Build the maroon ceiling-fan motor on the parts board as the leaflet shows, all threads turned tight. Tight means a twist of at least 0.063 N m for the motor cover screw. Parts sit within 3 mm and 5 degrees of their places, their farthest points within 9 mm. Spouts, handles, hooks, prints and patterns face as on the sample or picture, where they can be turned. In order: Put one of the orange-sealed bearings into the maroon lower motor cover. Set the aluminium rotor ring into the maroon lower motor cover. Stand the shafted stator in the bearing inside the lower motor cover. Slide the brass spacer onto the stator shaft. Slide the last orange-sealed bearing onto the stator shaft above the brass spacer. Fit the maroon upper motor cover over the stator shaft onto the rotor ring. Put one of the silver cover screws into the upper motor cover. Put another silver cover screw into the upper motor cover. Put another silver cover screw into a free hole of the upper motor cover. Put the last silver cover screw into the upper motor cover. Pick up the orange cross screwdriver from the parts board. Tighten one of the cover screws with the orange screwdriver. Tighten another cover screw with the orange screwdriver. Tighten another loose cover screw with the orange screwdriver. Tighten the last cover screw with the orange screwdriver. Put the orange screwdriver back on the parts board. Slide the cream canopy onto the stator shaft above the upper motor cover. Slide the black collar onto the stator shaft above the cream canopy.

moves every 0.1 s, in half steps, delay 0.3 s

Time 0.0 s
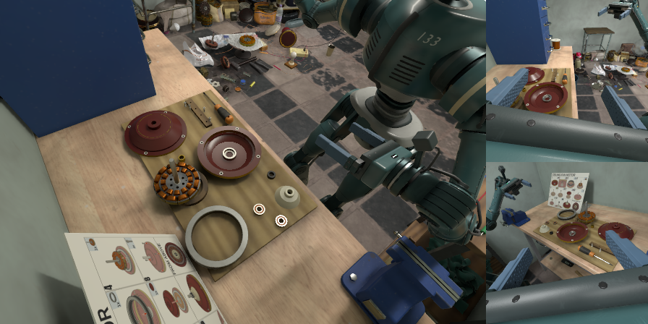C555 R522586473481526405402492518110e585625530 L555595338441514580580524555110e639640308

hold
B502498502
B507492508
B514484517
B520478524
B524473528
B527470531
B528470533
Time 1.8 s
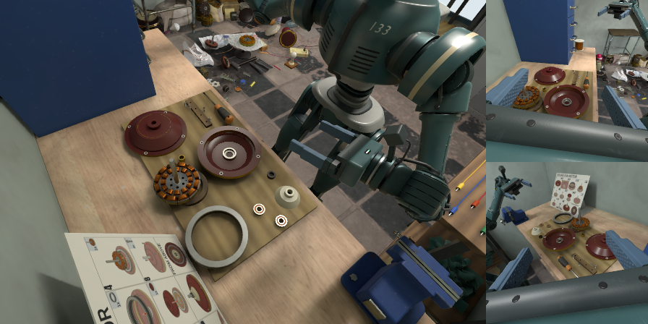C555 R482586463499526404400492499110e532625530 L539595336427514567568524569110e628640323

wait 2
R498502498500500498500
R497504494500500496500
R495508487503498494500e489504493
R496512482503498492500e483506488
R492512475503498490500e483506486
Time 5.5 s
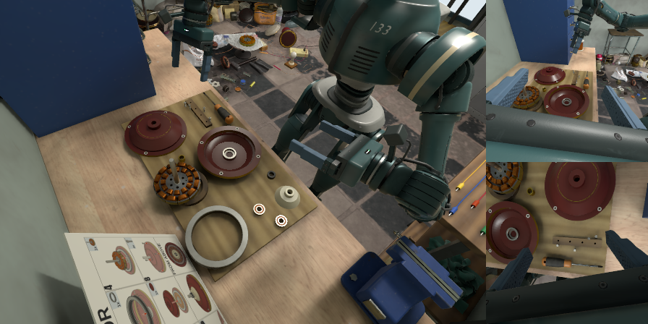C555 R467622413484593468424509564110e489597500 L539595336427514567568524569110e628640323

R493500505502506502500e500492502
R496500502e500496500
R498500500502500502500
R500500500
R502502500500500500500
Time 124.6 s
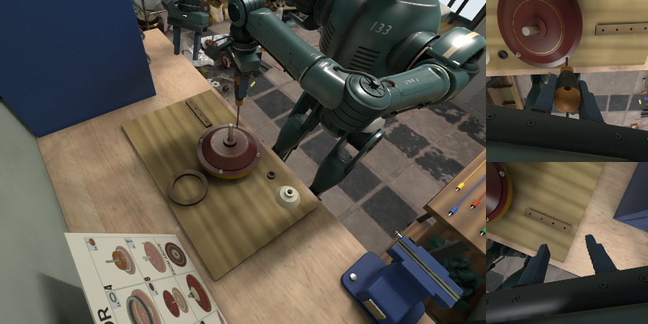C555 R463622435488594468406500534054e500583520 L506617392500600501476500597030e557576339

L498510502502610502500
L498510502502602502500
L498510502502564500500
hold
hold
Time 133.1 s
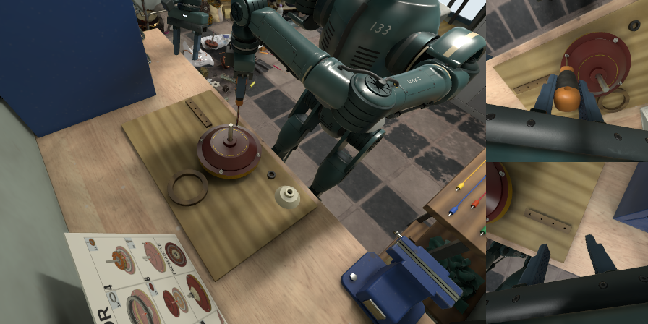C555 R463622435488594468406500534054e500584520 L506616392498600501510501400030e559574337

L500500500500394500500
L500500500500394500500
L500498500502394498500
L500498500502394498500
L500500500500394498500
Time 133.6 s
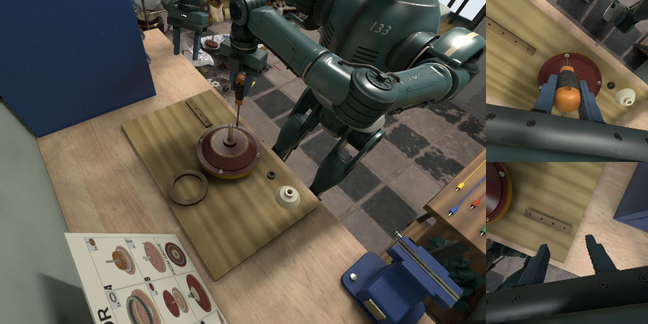C555 R463622435488594468406500534054e500584520 L506617392499600500590501456030e559572338

L500500500500394498500
L502500500500394498500
L502500500500394498500
L500500500500394498500
L500498500500394498500
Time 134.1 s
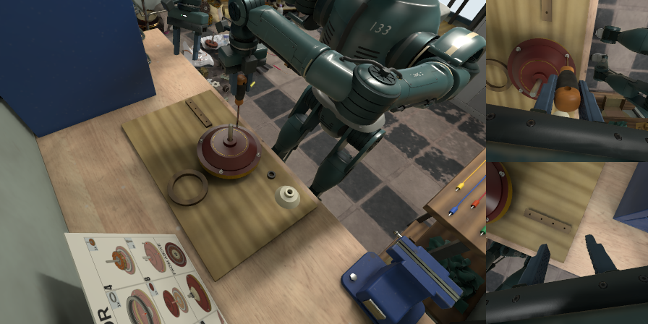C555 R463622435488594468406500534054e500584520 L506616392500600501585499553030e559570338

L500498500500394498500
L500500500500392498500
L500500500500394498500
L500500500500394498500
L500500500498394498500
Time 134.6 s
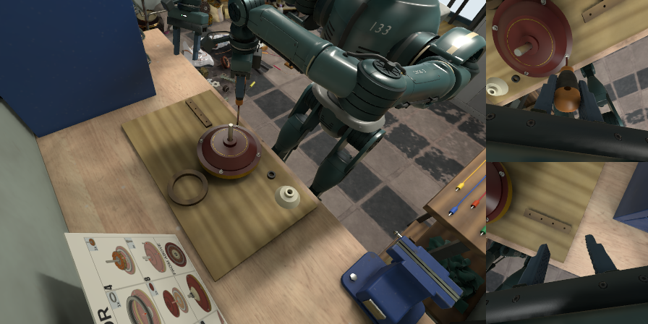C555 R463622435488594468406500534054e500584520 L506616392500600502499498600030e560568338

L500500502500394498500e504478504
L500498502500402498500
L500498500500438500500
L500500500500478500500
hold
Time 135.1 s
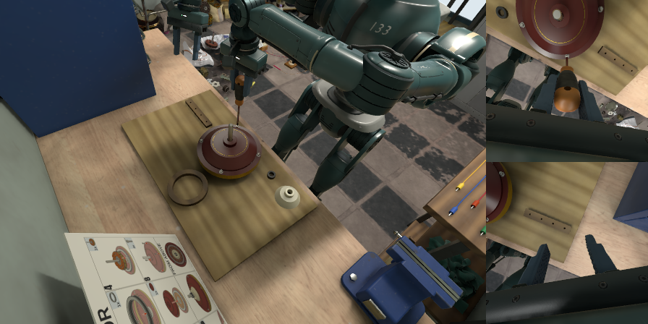C555 R463623435488594468406500534054e500584520 L506617392500600503414498552030e561564338

hold
L500506500
L500512500500508500500
L500508500500546500500
L502504500500586502500
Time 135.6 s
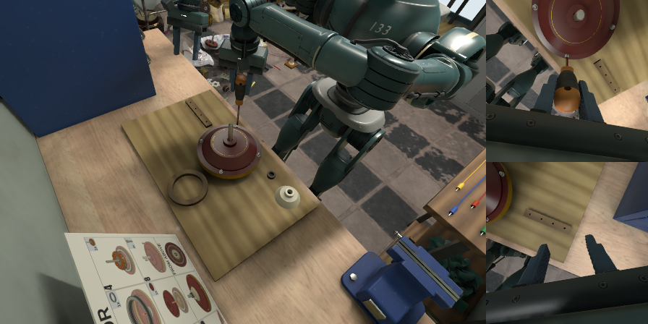C555 R463622435488594468406500534054e500584520 L506617392499600503403499526030e561562338

L502504500500604502500
L500504500500608500500
L500504500500608500500
L500504500500608502500
L500504498500610502500
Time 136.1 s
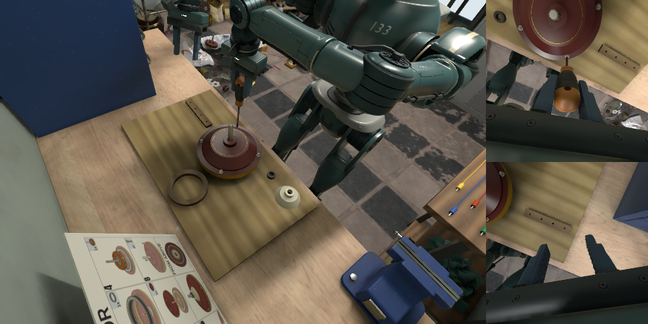C555 R463622435488594468406500534054e500584520 L506618392499600502430498572030e560565338

L500504498500610500500
L500504498500608500500
L500504500500608502500
L500504500500608502500
L500504498500608502500
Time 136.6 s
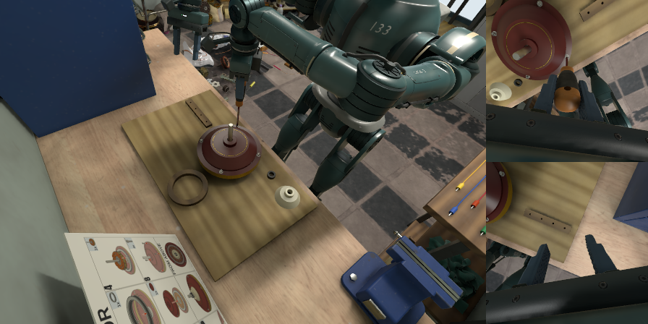C555 R463622435488594468406500534054e500584520 L506618392500600501526499597030e559569338

L500504498500608502500
L500504498500610502500
L498504500498608502500
L498504500498608502500
L498504500498608502500
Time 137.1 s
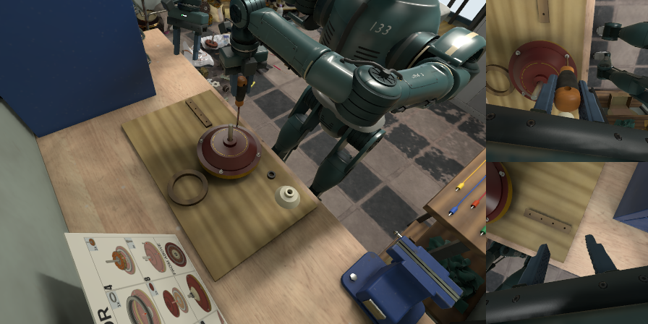C555 R463622435488594468406500534054e500584520 L506618392499600501596501528030e559571338

L500504498500608502500
L500504498500608502500
L498504498500610502500
L498504500498610502500
L498504500498608502500
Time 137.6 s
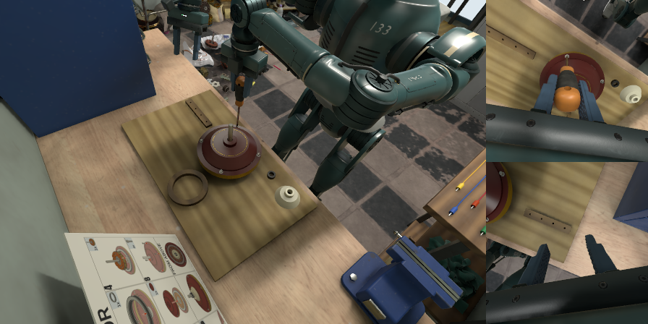C555 R463622435488594468406500534054e500584520 L506618392498600500574502432030e559573337

L500504500500608502500
L500504500500600502500
L500498500500558502500
L498494500500508500500
L498492500500454500500
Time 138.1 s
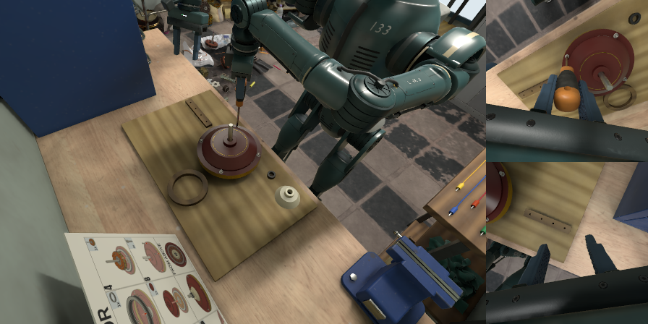C555 R463622435488594468406500534054e500584520 L506618392498600502480501402030e559575337

L500496500500412500500
L502498500500396498500
L500500498502394498500
L500500500502394498500
L500498500500394498500
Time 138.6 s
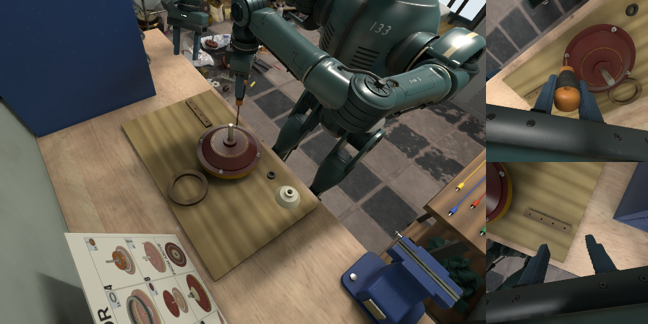C555 R463622435488594468406500534054e500584520 L506617392497600501490501401030e559575337

L500498500500394498500
L500500500500394498500
L500500498500394498500
L500500500500394498500
L500500500500394500500
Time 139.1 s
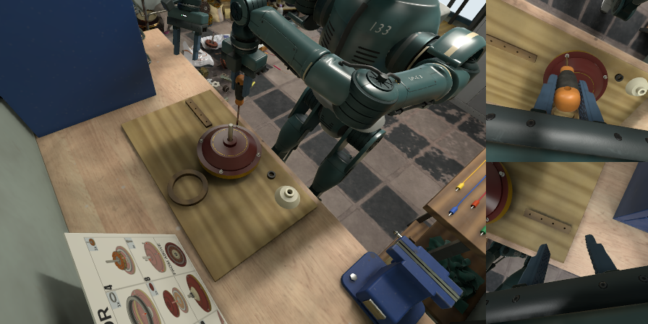C555 R463622435488594468406500534054e500584520 L506617392498600500579501439030e559573338

L500500500500394500500
L502500500500394498500
L502500500502394498500
L500500500500394498500
L500498500500394498500
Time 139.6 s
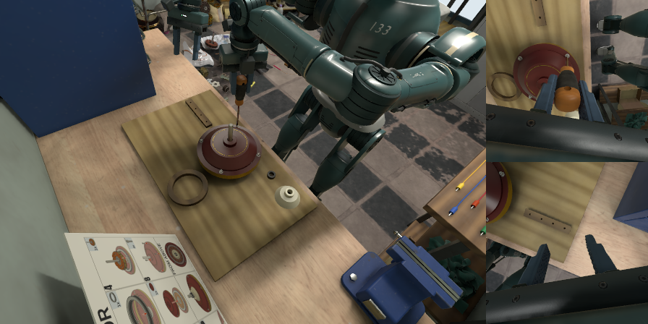C555 R463622435488594468406500534054e500584520 L506617392499600500594501535030e559570338

L500498502500394500500
L500500500500394500500
L500500500500394498500e504482500
L500500500500392498500
L500500500500392498500
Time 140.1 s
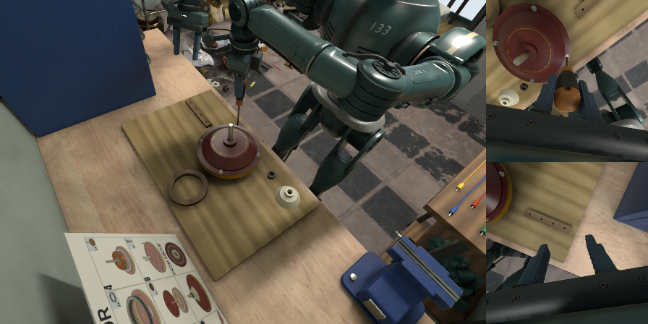C555 R463622435488594468406500534054e500584520 L506617392500600501519499598030e559568338

L500500500502394498500
L500498500500394498500
L500500500500402498500
L500500502500440500500
L500498500500480500500
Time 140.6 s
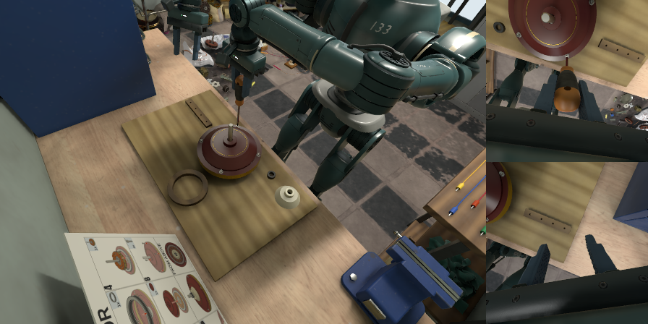C555 R463623435488594468406500534054e500583520 L506617392500600503426498567030e561564338

L500500500
hold
L500502500500500500500
L500506500
L500510502500506500500
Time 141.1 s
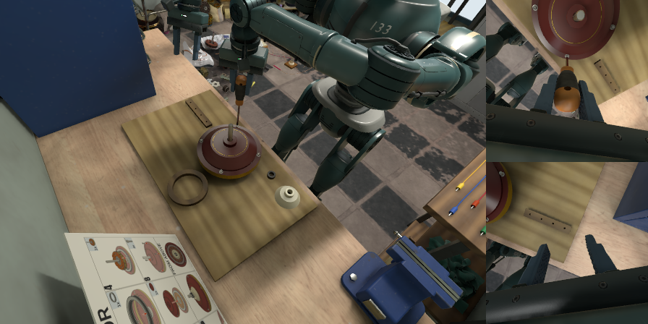C555 R463622435488594468406500534054e500583520 L506617392499600503403498526030e561562338

L500508502500544500500
L500504500500586502500
L500504500500606502500
L500504500500608500500
L500504500500608500500
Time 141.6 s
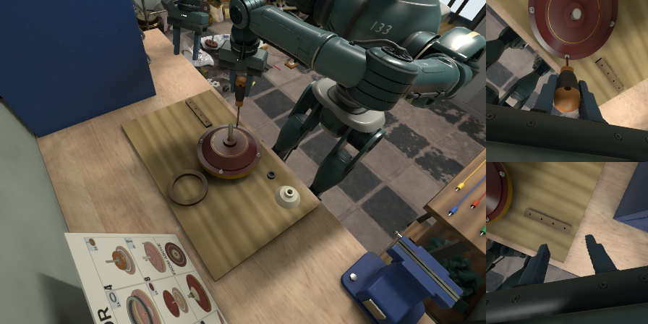C555 R463622435488594468406500534054e500583520 L506618392499600502408499539030e561563338

L500504500500610502500
L502504500500608502500
L500504498500608500500
L500504498500608500500
L500504498500608500500
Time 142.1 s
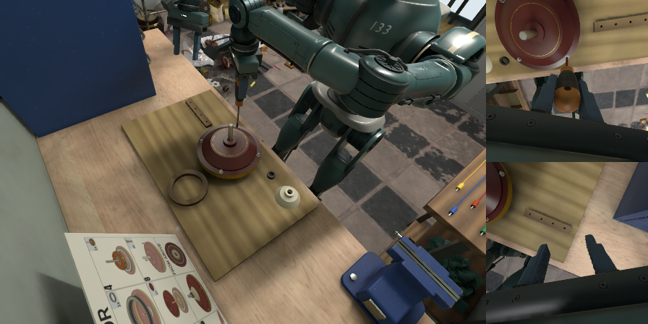C555 R463622435488594468406500534054e500583520 L506618392500600501485499599030e560567338

L500504498500610500500
L500504500500610502500
L500504500500608502500
L500504500500608500500
L498504500500608500500
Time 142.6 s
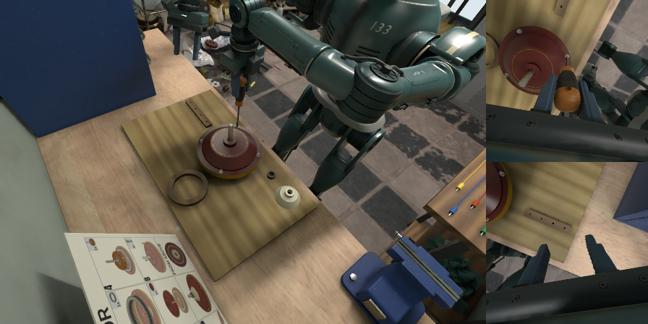C555 R463622435488594468406500534054e500583520 L506618392500600500577500564030e559570338

L500504500500608502500
L500504498500608502500
L498504498500608502500
L498504500500608500500
L498504500500608502500
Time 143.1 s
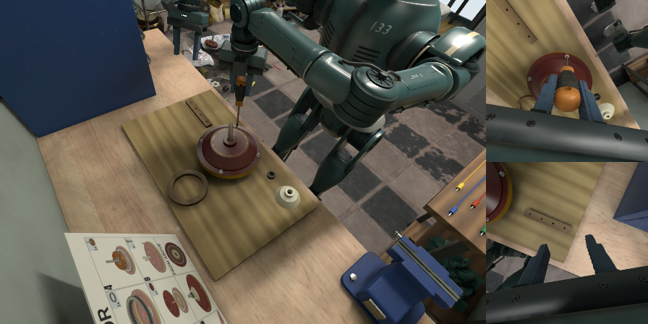C555 R463622435488594468406500534054e500583520 L506618392499600500595501468030e559572338

L500504500500610502500
L500504500500608502500
L500504500500608502500
L500504500500600502500
L498498500500558500500
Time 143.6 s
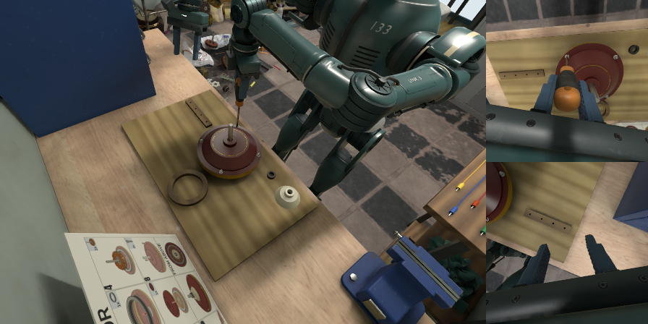C555 R463622435488594468406500534054e500583520 L506618392498600501521501402030e559574337

L498494500500508500500
L500492500500454500500
L500496500500414500500
L500500498502398498500
L500500500502394498500
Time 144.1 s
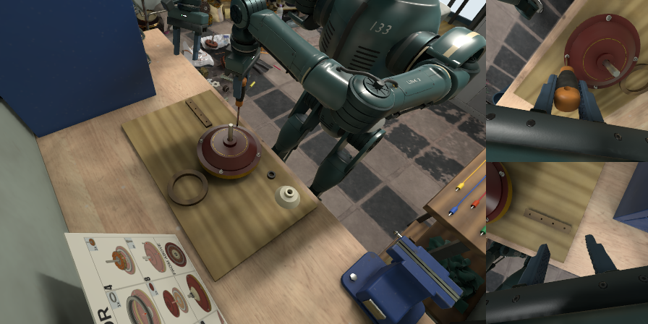C555 R463623435488594468406500534054e500583520 L506617392498600501459501409030e558575337

L500498500500394498500
L500498500500394498500
L500500500500394500500
L500500498500394500500
L502500500500394498500
